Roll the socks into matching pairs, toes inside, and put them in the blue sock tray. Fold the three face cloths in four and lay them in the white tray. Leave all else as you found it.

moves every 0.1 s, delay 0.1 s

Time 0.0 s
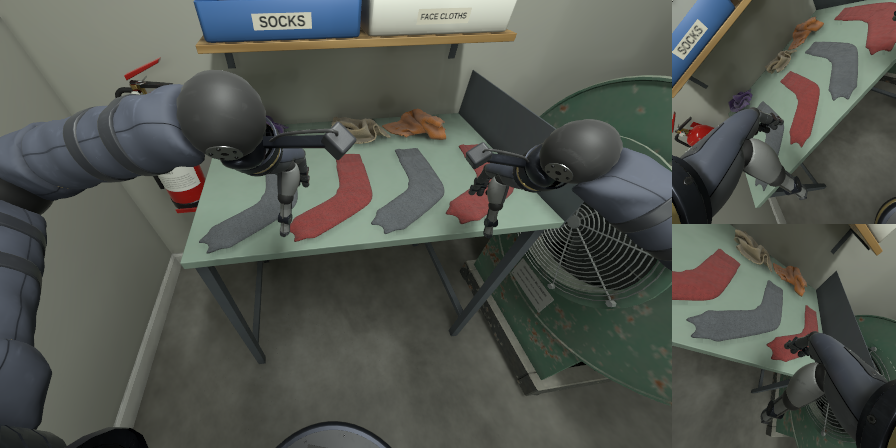C548 R569595345500600500514500599096t515488623i521606624m504606625r487607622l472604602e622573268 L480578332500600500486500401096t515512623i521394624m504394625r487393622l472396602e399552311 E508547

hold
E500490
E500469
E500447
E500439
E500452
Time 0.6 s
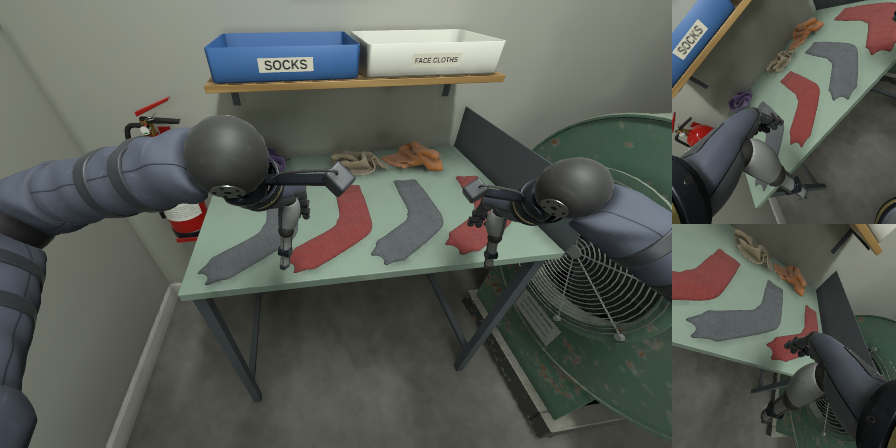C538 R569599344500600500514500599096t515488623i521606624m504606625r487607622l472604602e622577267 L480582330500600500486500401096t515512623i521394624m504394625r487393622l472396602e399556309 E508537

hold
hold
hold
hold
hold
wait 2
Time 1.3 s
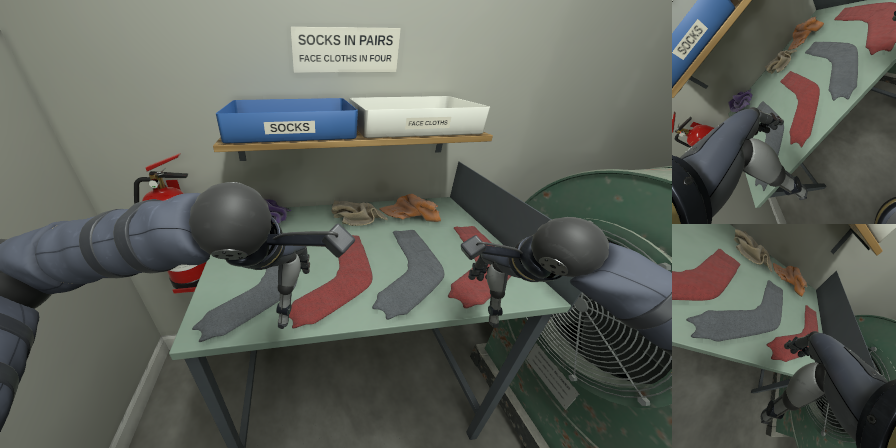C532 R570601343500600500514500599096t515488623i521606624m504606625r487607622l472604602e622580266 L481585330500600500486500401096t515512623i521394624m504394625r487393622l472396602e399559309 E508532

R500497500e500497500 L500497500e500497500
R500490500e500490500 L500490500e500490500
R500482500e500482500 L500482500e500482500
R500475499e500477501 L500476499e500477500
R500474499e500478501 L500474499e501477500
R500478500e500480501 L500477500e501480500
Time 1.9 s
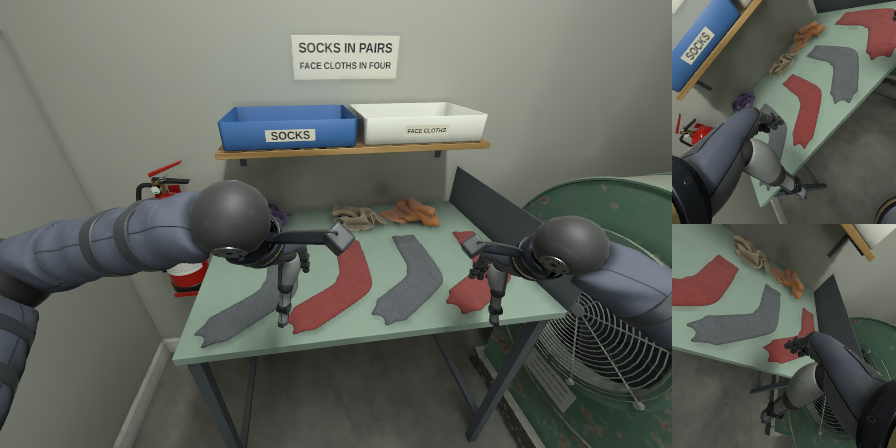C532 R570600343500600500514500599096t515488623i521606624m504606625r487607622l472604602e622578267 L481583330500600500486500401096t515512623i521394624m504394625r487393622l472396602e399557309 E508532

R500482501e500482500 L500481500e500482500
R500481500e500481500 L500481500e500482500
R500481499e500481500 L500481500e500481500
R500483499e500483500 L500483500e500482500
R500484500e500484500 L500484500e500484500
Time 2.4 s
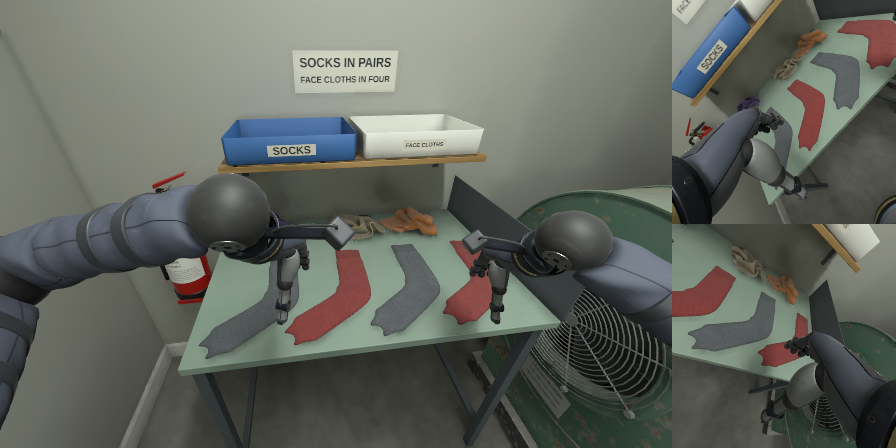C532 R570599343500600500514500599096t515488623i521606624m504606625r487607622l472604602e622578267 L481582330500600500486500401096t515512623i521394624m504394625r487393622l472396602e399556309 E508532

R500484501e500484500 L500484500e500484500
R500487500e500485499 L500487500e499485500
R500493500e500489498 L500493500e499490499
hold
hold
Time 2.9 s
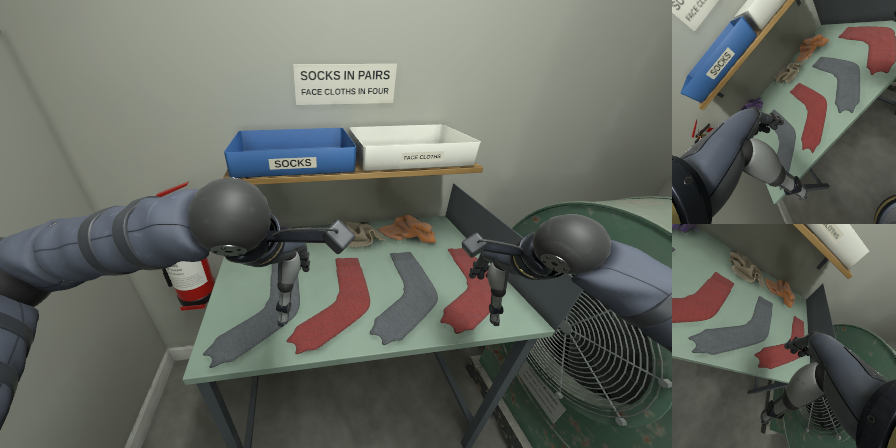C532 R570601344500600500514500599096t515488623i521606624m504606625r487607622l472604602e622580266 L481585330500600500486500401096t515512623i521394624m504394625r487393622l472396602e399559309 E508532

hold
hold
R499499499
R498500499500500501500
R495501499500500503500
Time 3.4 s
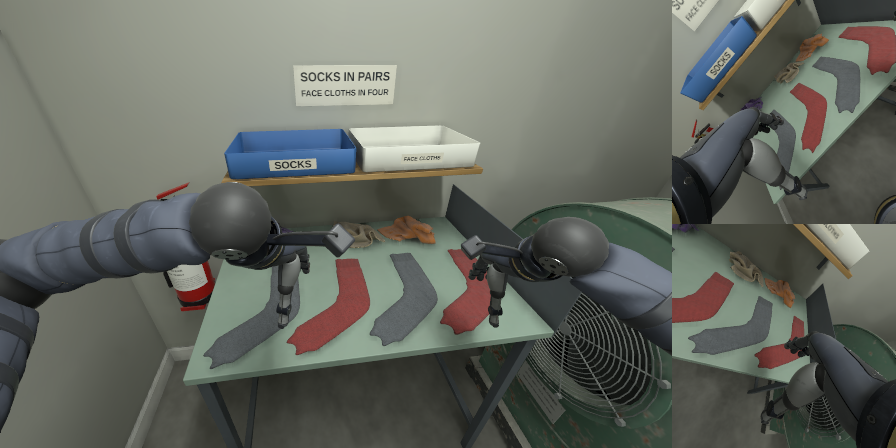C532 R569601343500600500514500599096t515488623i521606624m504606625r487607622l472604602e622580266 L480585330500600500486500401096t515512623i521394624m504394625r487393622l472396602e399559309 E508532

R491503499499499505500
R485505497498499509500e501499499
R479507496497499513500e502498498
R474507494497500516500e501500498
R469507492495500519500e501501498
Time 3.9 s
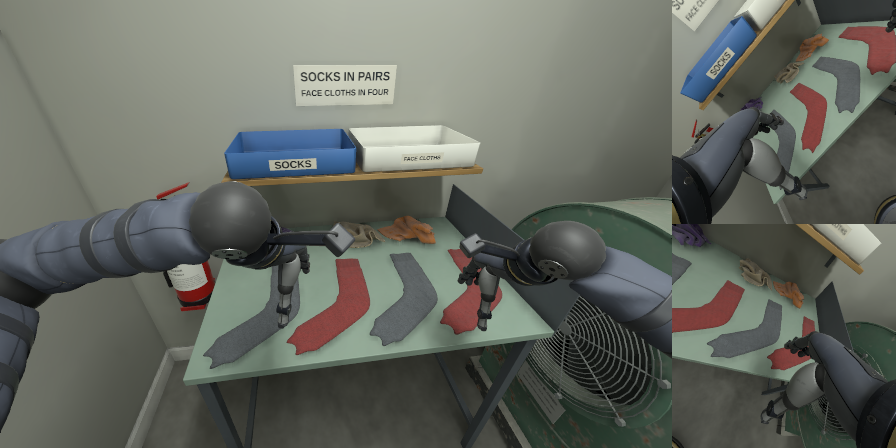C532 R559604342481598496513507599096t515488623i521606624m504606625r487607622l472604602e622580266 L481584330500600500486500401096t515512623i521394624m504394625r487393622l472396602e399559309 E508532

R464506490493501523500e501502498
R461504488491502526500e501503497
R458501485489503529500e501503497
R457496484486505532500e502503496
R457491483483508535500e502502496
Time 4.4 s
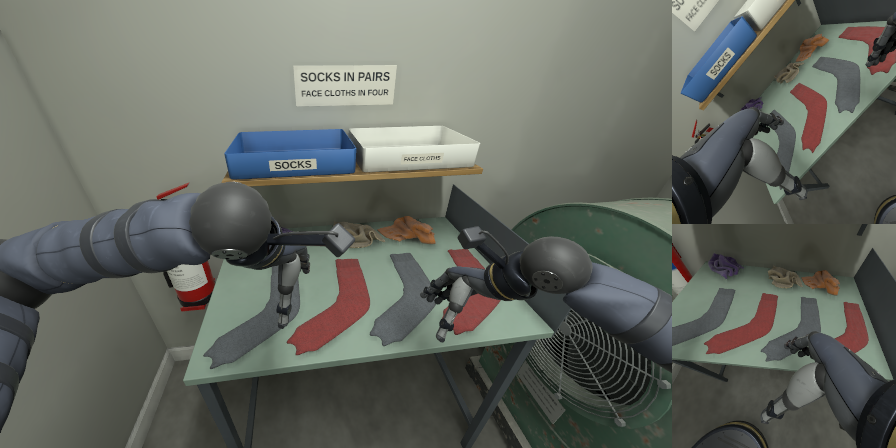C532 R536605334436575482508530595096t515488623i521606624m504606625r487607622l472604602e623581265 L481585330500600500486500401096t515512623i521394624m504394625r487393622l472396602e399559309 E508532

R459485485480510537500e502503495
R463481487476512539500e502503495
R469476492472515541500e502503495
R476473498468517542500e502505494
R484473505464519542500e502505494
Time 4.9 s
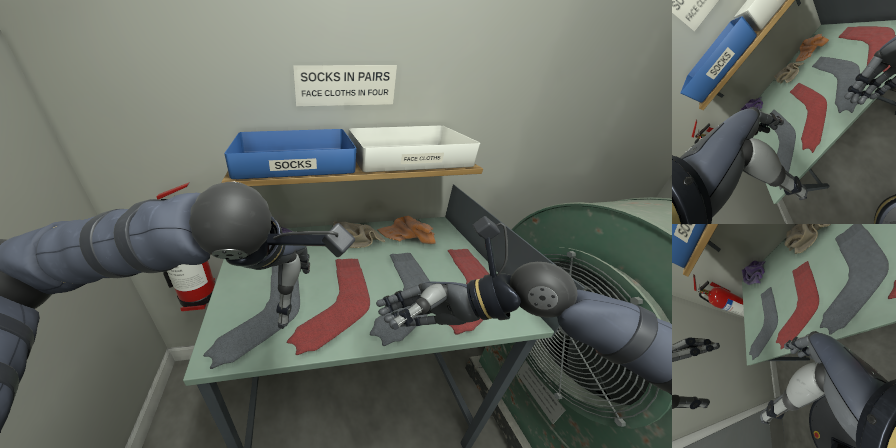C532 R517591329401504484492571570096t515488623i521606624m504606625r487607622l472604602e623583262 L480584330500600500486500401096t515512623i521394624m504394625r487393622l472396602e399559309 E508532

R494476513461521542500e502504494
R504481521458523542500e502503494
R514488528456524541500e502502495
R523494533455525541500e503501495
R531498536456526541500
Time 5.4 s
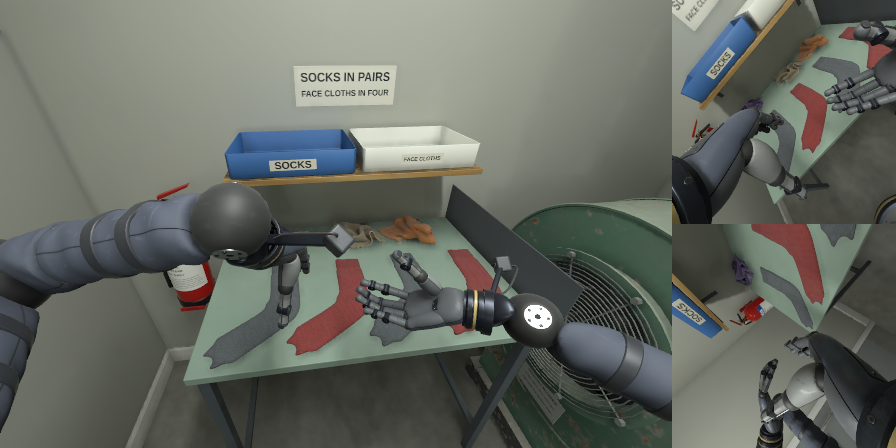C532 R520580341425447540452585522096t515488623i521606624m504606625r487607622l472604602e624584260 L481585330500600500486500401096t515512623i521394624m504394625r487393622l472396602e399559309 E508532

R537498535457526541500
R540497532459525541500
R541495527462524541500
R540497521464523541500
R537501515465522540500
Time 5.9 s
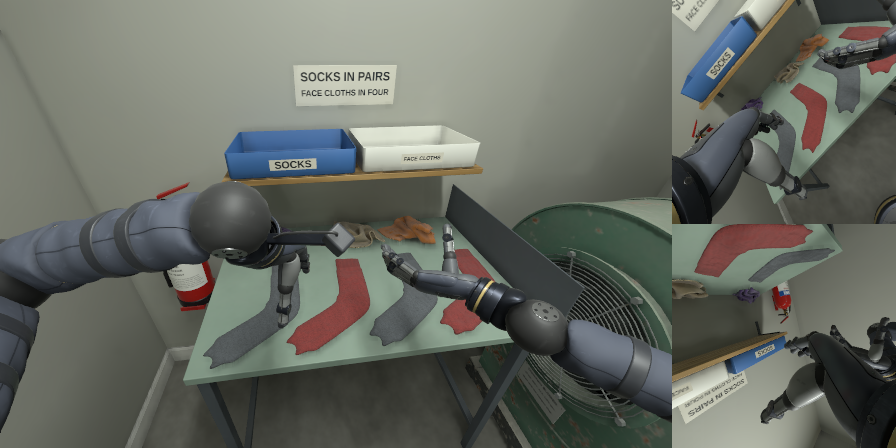C532 R543580360494471596407537506096t515488623i521606624m504606625r487607622l472604602e626580259 L481584330500600500486500401096t515512623i521394624m504394625r487393622l472396602e399559309 E508532

R533506509467521539500
R529510502468521538500
R524514495468521536500
R518515489469520533500
R513516484471520530500e503490499
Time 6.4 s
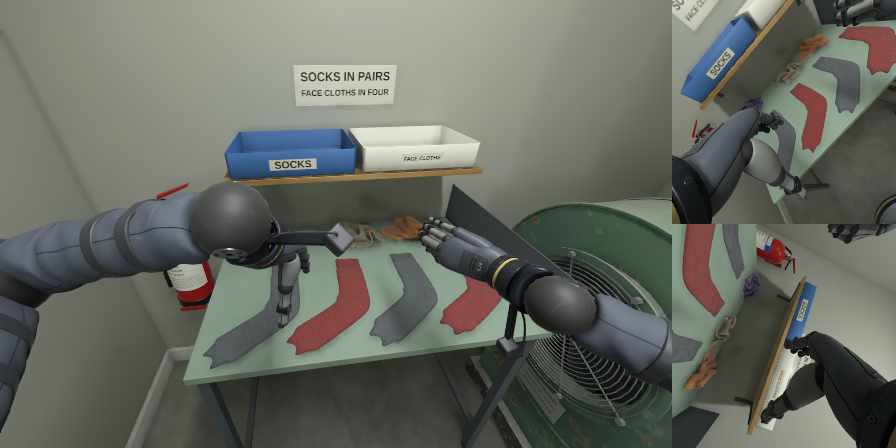C532 R560587362529541587410482539096t515488623i521606624m504606625r487607622l472604602e627577258 L481584330500600500486500401096t515512623i521394624m504394625r487393622l472396602e399559309 E508532

R509515481472519528500
R506514479474518525500
R503512476475517522500
R501510475477516519500e502492499
R500508475479514517500e502491498
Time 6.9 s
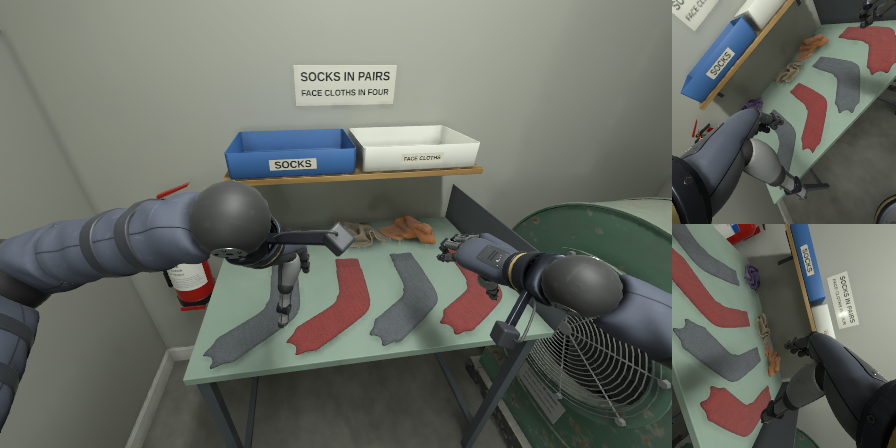C532 R563597349521587545441474577096t515488623i521606624m504606625r487607622l472604602e628572257 L480584330500600500486500401096t515512623i521394624m504394625r487393622l472396602e399558309 E508532

R499506476481513514500e502493498
R498505477482512512500
R498503479484510510500
R498502482487508508500
R498501485490506506500
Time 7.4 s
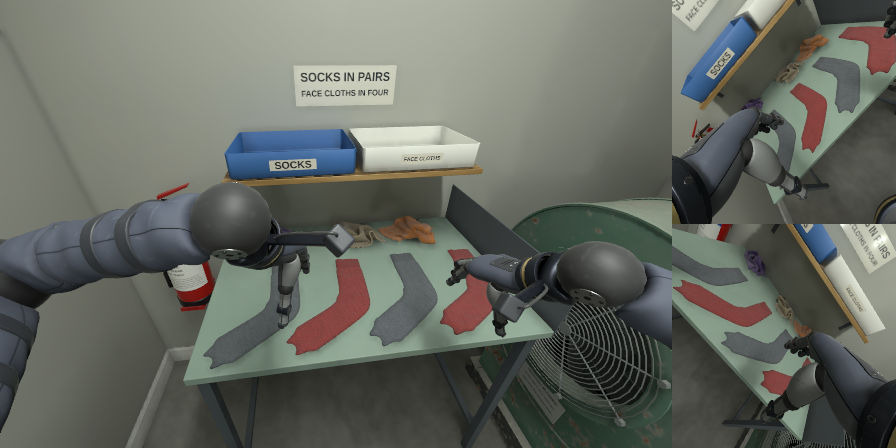C532 R562600335505599511464491593096t515488623i521606624m504606625r487607622l472604602e629570256 L481585330500600500486500401096t515512623i521394624m504394625r487393622l472396602e399559309 E508532

R498501489492505504500
R499500492494504502500
R499500496497502501500
hold
R500500499
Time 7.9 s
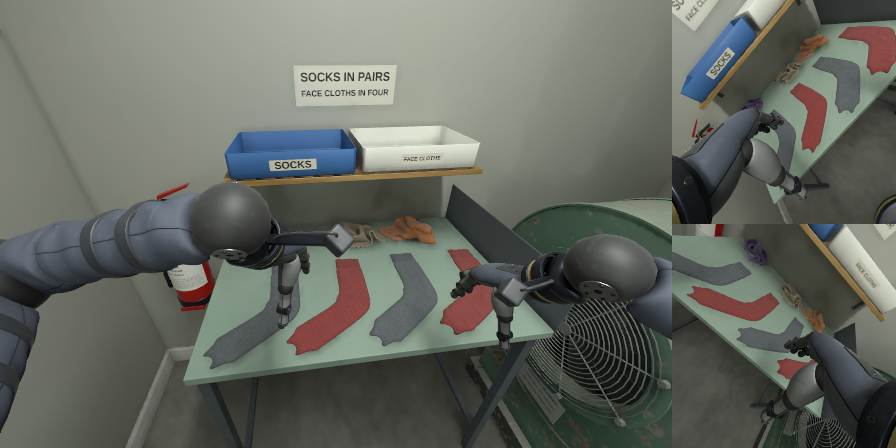C532 R561601330500600500471500596096t515488623i521606624m504606625r487607622l472604602e629570257 L481585330500600500486500401096t515512623i521394624m504394625r487393622l472396602e399559309 E508532

hold
hold
B501500499
B505500490
B512500475
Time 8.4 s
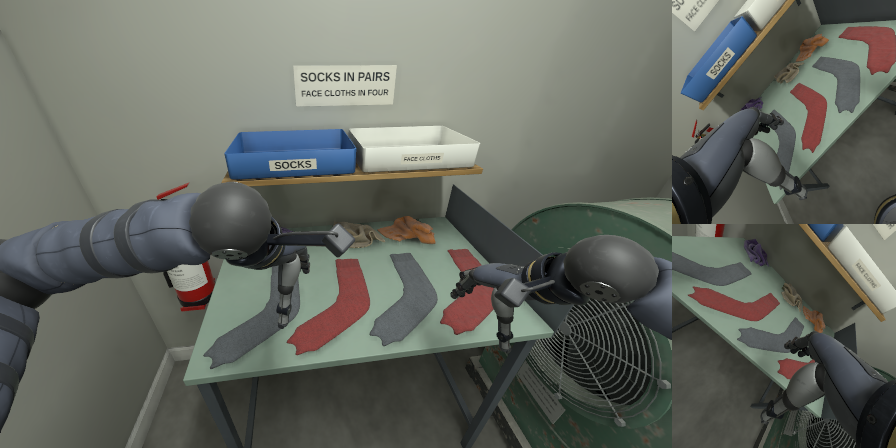C532 R561601330500600500471500596096t515488623i521606624m504606625r487607622l472604602e630570256 L481585330500600500486500401096t515512623i521394624m504394625r487393622l472396602e400559310 E508532

R502501501 L502501501 B521499458
B528499445
B533498436
R502501501 B536498431
B537498429
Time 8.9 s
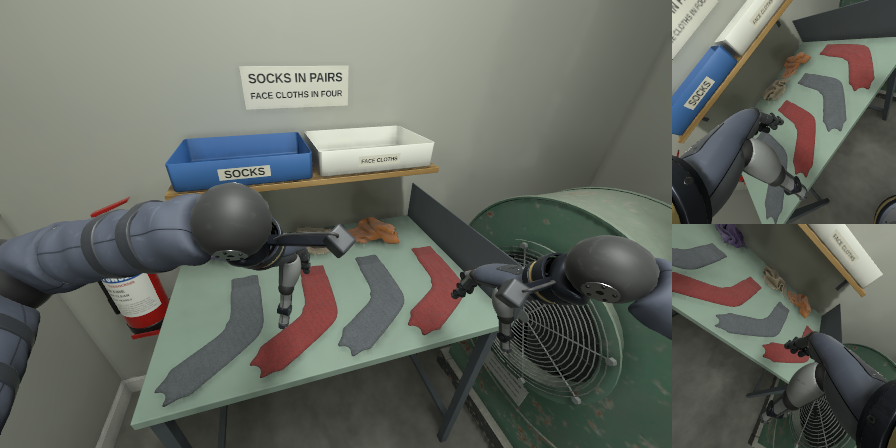C532 R562601330500600500471500596096t515488623i521606624m504606625r487607622l472604602e630570256 L481585330500600500486500401096t515512623i521394624m504394625r487393622l472396602e399559309 E508532

L501499499 B535498432
B531498438
B525499450
L499499498 B518499465
R497498498500500500500 B510499481
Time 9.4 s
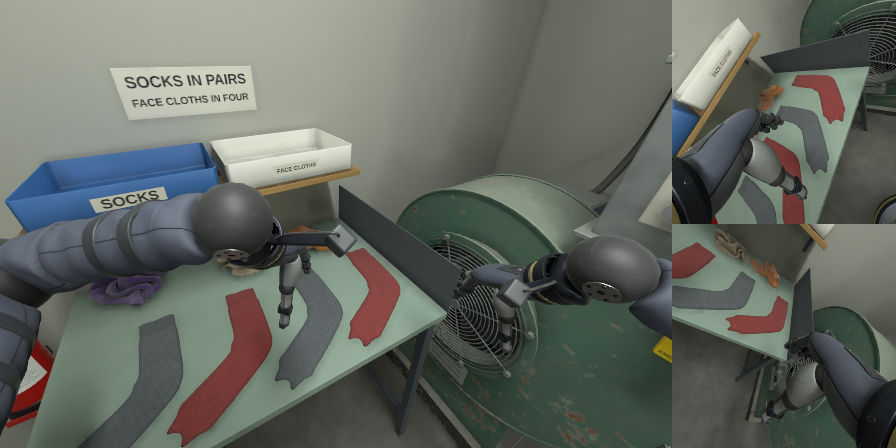C532 R561601330500600500471500596096t515488623i521606624m504606625r487607622l472604602e629570255 L481585330500600500486500401096t515512623i521394624m504394625r487393622l472396602e399559308 E508532

B504500497
R497498499 L497499498 B503500512
B507500525
B511500537
R499502503 L499502503 B514500548
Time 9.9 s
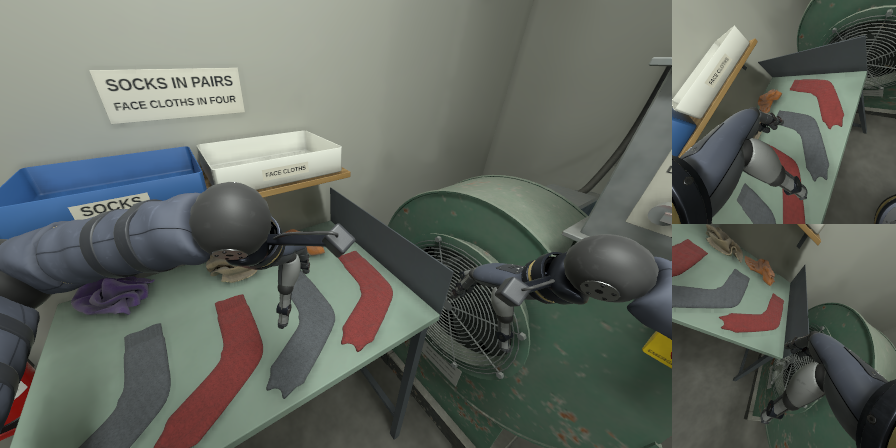C532 R561600331500600501471499596096t515488623i521606624m504606625r487607622l472604602e629570260 L480584330500600500486500401096t515512623i521394624m504394625r487393622l472396602e397559309 E508532

B517500558
R498500500 B520501566
R498499500 L498499499 B522501572
B523501576
B524501579
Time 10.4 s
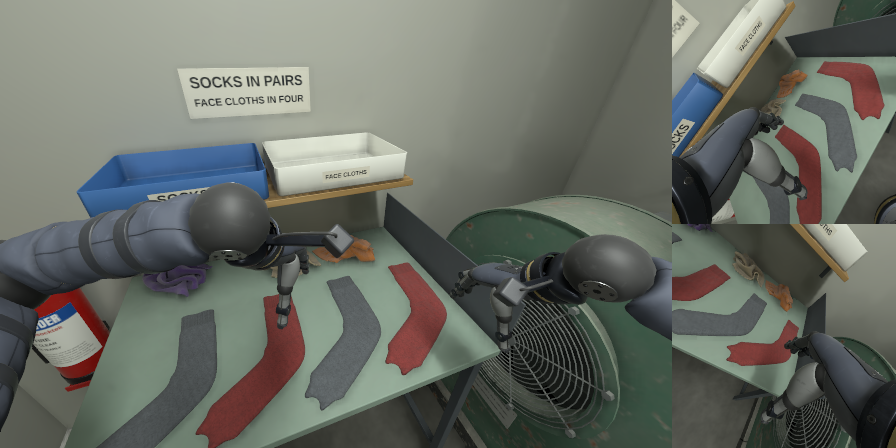C532 R561601331500600500471500596096t515488623i521606624m504606625r487607622l472604602e628570262 L480585330500600500486500401096t515512623i521394624m504394625r487393622l472396602e396559307 E508532

B524502581
L499500500 B524502579
B522501574
B520501567
B518501561
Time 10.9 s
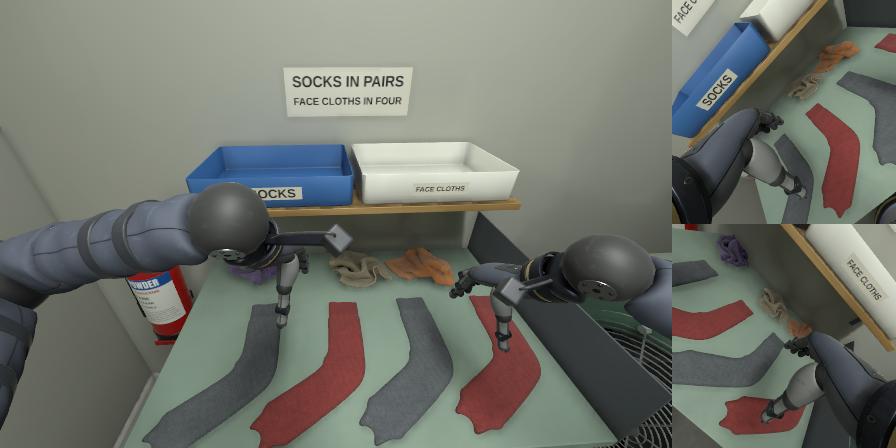C532 R561601330500600500471500596096t515488623i521606624m504606625r487607622l472604602e628570261 L480585330500600500486500401096t515512623i521394624m504394625r487393622l472396602e396559307 E508532

B516501551
L501500499 B512501539
R501500499 B508500527
B504500514
R502499497 L502499498
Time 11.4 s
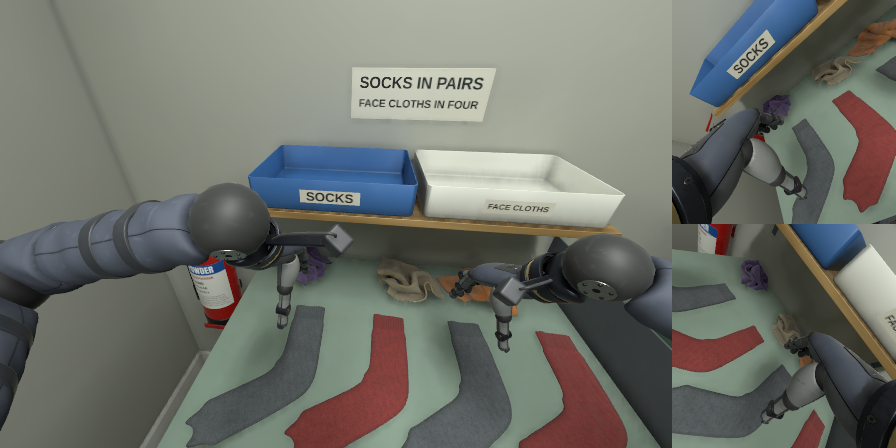C532 R561601330500600500471500596096t515488623i521606624m504606625r487607622l472604602e629570256 L480585330500600500486500401096t515512623i521394624m504394625r487393622l472396602e399559308 E508532

hold
hold
hold
hold
hold
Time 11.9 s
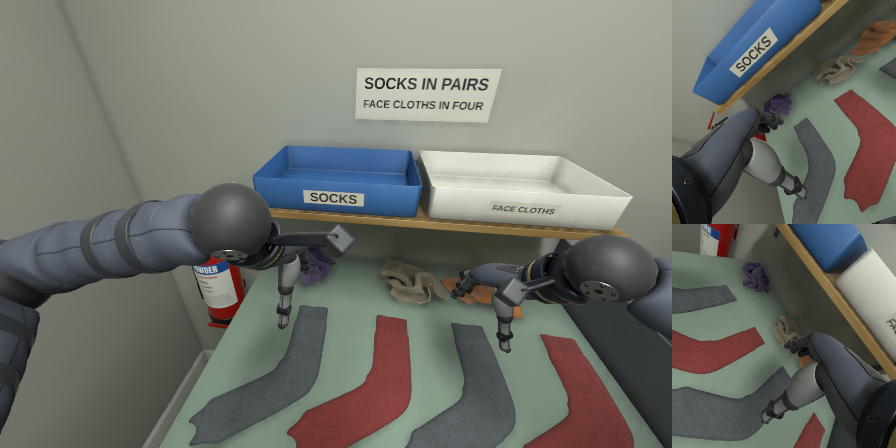C532 R561601330500600500471500596096t515488623i521606624m504606625r487607622l472604602e629570256 L481585330500600500486500401096t515512623i521394624m504394625r487393622l472396602e399559309 E508532

hold
E499502
E492518
E479542
E469564
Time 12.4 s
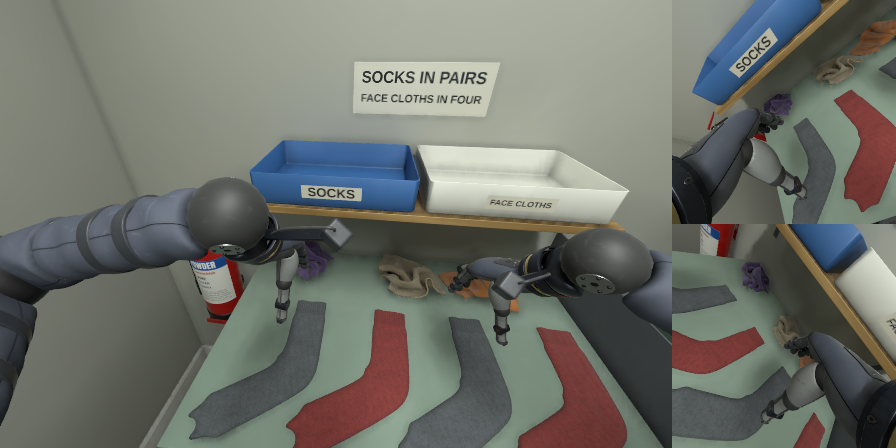C536 R558599332500600500468500595096t515488623i521606624m504606625r487607622l472604602e628569261 L477583330500600500489500401096t515512623i521394624m504394625r487393622l472396602e397557306 E507535

E468566
E477547
hold
hold
hold
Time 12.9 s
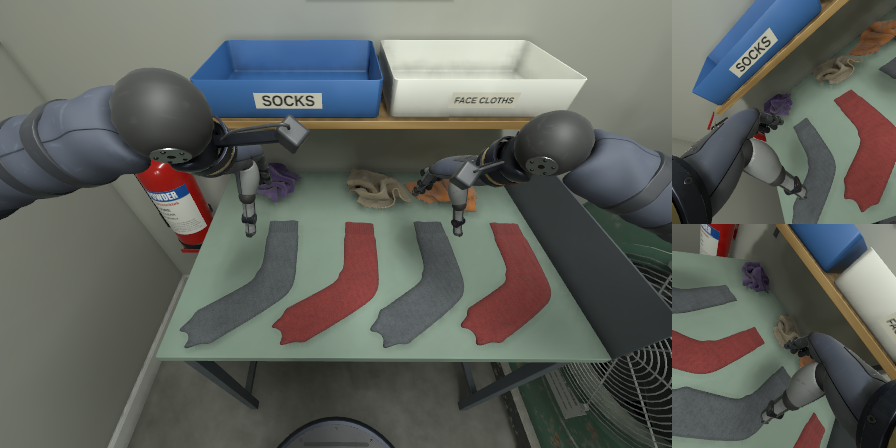C549 R545594341500600500458500591096t515488623i521606624m504606625r487607622l472604602e623563277 L466578328500600500500500400096t515512623i521394624m504394625r487393622l472396602e388552296 E500548

hold
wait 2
R489502504500501500500t500504501i500496501m500496500r500496500l500497502 L492504496500503500500t500496501i500504501m500504500r500504500l500503502
R477504509t500512501i500488501m500488500r500488500l500491505 L484510493500507500500t500489501i500512501m500512500r500512500l500509505
R464506514500502500500t500511501i500488501m500488500r500488500 L475516490500511500500i500512501m500512500r500512500
R456509517500503500500t500513500i500488500m500488500r500488500l501491504 L470519487500514500500t500487500i500512500m500512500r500512500l501509504
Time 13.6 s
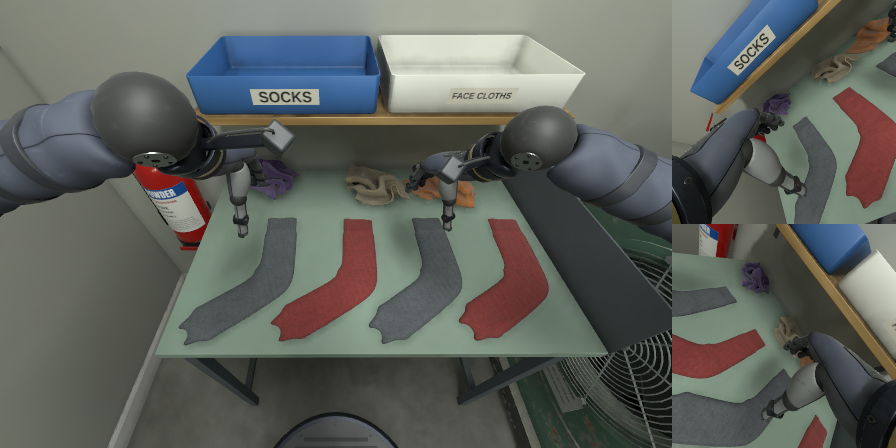C549 R537595344500600500459500591083t515498624i521595626m504596625r488597622l472597606e617565286 L460582326500600500491500400084t515503624i521405626m504404625r488403622l472403606e380555288 E500549

R453512517500504500500t500508500i500494500r500494500l501492503 L469521486500515500500i500506500r500506500l501508503
R455513516500504500500t500510501i500495500m500497500r500494500 L471523486500515500500t500489501i500505500m500503500r500507500
R457515516501503500500t500504500m500497500r500497500l500495501e461506529 L474524487500515499500t500496500m500503500r500503500l500505501
R458516516501503500500t500506500i500498500m500499500r500496500 L476525488500515499500t500492500i500503500m500502500r500504500
R458517516501504500500t501518498i500492500m500495500r500497500 L477526489500515500500t501481498i500509500m500506500
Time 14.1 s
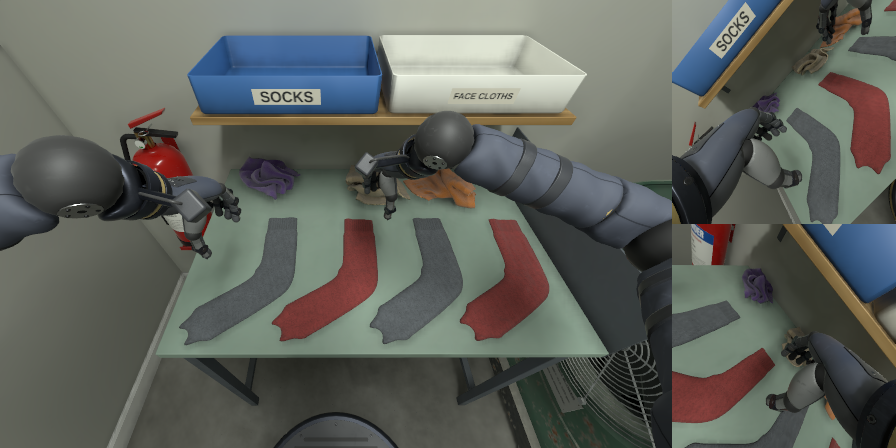C549 R515602352500600500464500593065t515508625i521588626m504590625r488588622l473588609e597569303 L446593320500600500467500406065t515492625i521412626m504411625r488412622l473412609e364559261 E500549

R458518516500504500500t500501500i500499500m500499500 L478526489500515500500t500499500i500501500m500501500r500502500
R459520515500503500500t500511499i500492500m500494500 L480527490500515500500t500506500i500499500m500502500
R460520514501503500500t499490500i500502500m500498500 L483528490500515500500i500497500
R461521514501503501500 L485529491500515500500
R461522514500503501500m500501500e461506508 L487529492500515500500m500501500
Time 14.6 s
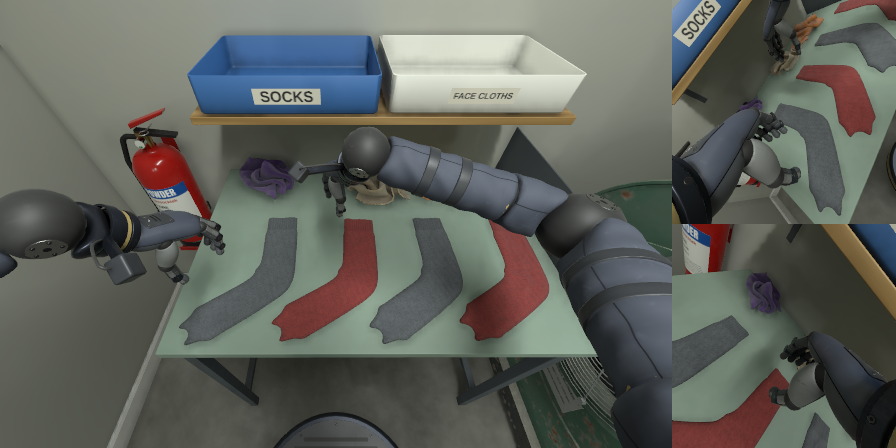C549 R493612360500600500470500596053t515515624i521582626m504585625r488586622l472588609e574575311 L436607314500600500442500419062t515491624i521415626m504414625r488414622l473412609e360556242 E500549

R462523514500504500500 L489530492500514500500
R462523514501505500500 L490530492500512500500
R463526512501505500500 L492532493500510500500
R464529511501505500500 L493533494500508500500
R465532511500505500500e456504496 L494535494500508500500
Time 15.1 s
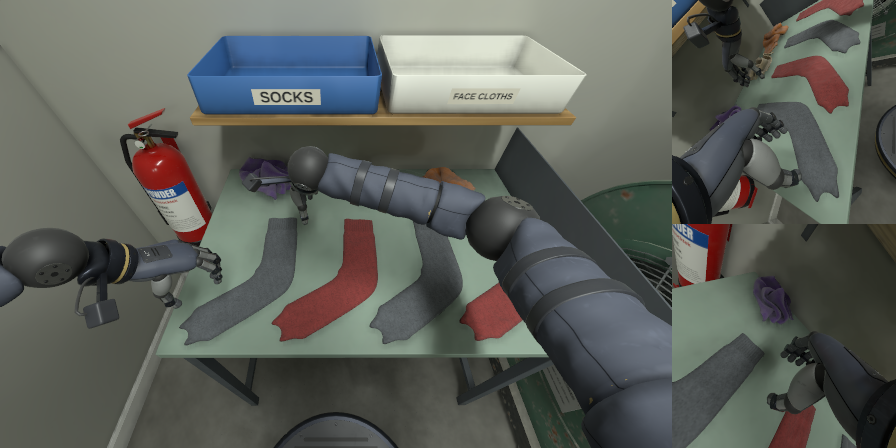C549 R473625367501600500478501598061t515509624i521585626m504585625r488586622l472588609e551579312 L430624310500600500425500434062t515492624i521415626m504415625r488414622l473412609e359556238 E500549

R468532511500505501500e456499496 L495535494500508500500
R475525509501505501500e463501494 L497528496500506500500
R483518506e473503494 L499519497500504500500
R492509503501502500500 L500509498
L501503499
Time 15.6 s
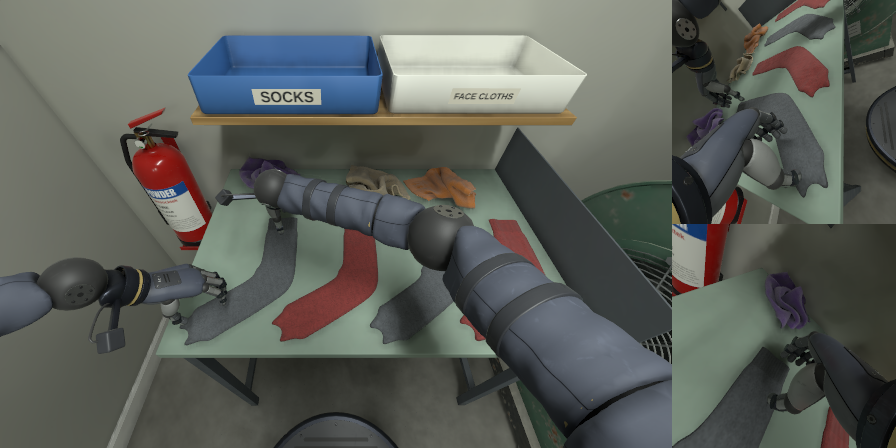C549 R459639372500600500486500599061t515509624i521585626m504585625r488586622l472588609e534580309 L428639308500600500418500442062t515492624i521415626m504415625r488414622l473412609e360559240 E500549

hold
hold
R500503500 L500502500
R500506500 L500505500
R500509500 L500508500
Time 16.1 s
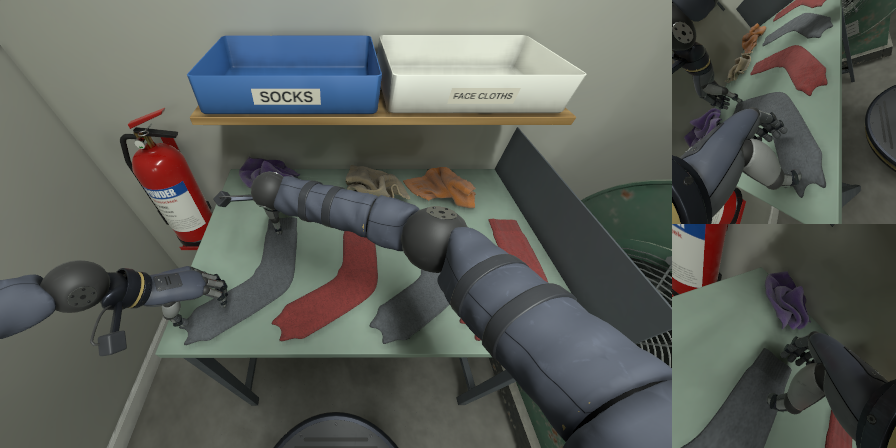C549 R459639372500600500486500599061t515509624i521585626m504585625r488586622l472588609e533580309 L428639308500600500418500442062t515492624i521415626m504415625r488414622l473412609e360559241 E500549

R500510500 L500510500
R500511500 L500511500
R500511500 L500512500
R500511500 L500512499
R501511500 L500511500
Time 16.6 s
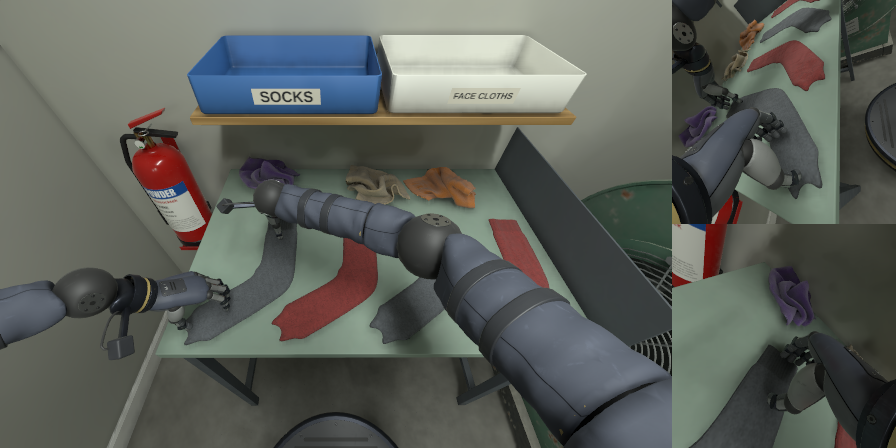C549 R459646372500600500486500599061t515509624i521585626m504585625r488586622l472588609e532583307 L428646307500600500418500442062t515492624i521415626m504415625r488414622l473412609e360562243 E500549

R501509499 L501508500
R500506500 L501505500
R500503500 L500503500
hold
hold
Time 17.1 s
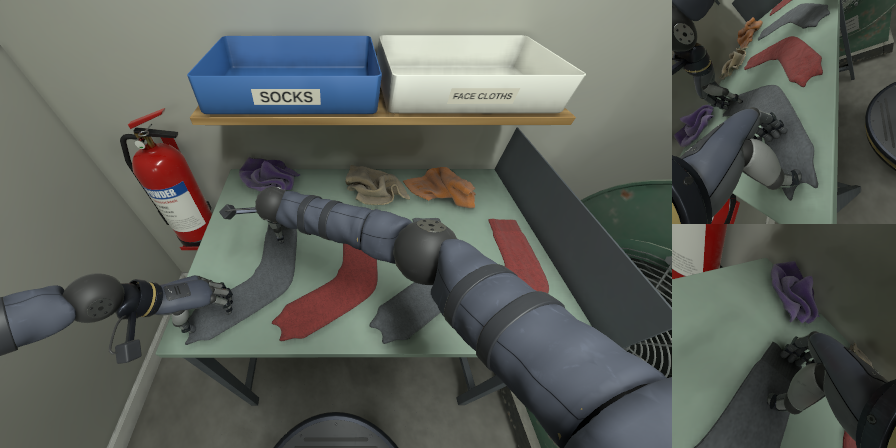C549 R459648372500600501486499599062t515509624i521585626m504586625r488586622l472588609e531584307 L428648308500600500418501442062t515492624i521415626m504415625r488414622l473412609e360563244 E500549

hold
Rt501506500i500496500m500495500r500495500l500494500 L500502500t500495500i500504500m500505500r500505500l500506500
R500502499 L501502501
R500502498i500496500m500495500r500495500l500495500 Lt500495500i500504500r500505500l500505500
R501502497t500505500i500495500m500495500r500495500l500495500 L501502501t500495500i500505500m500505500r500505500l500505500
Ri500495500m500495500r500495500l500495500 L501502501i500505500r500505500l500505500
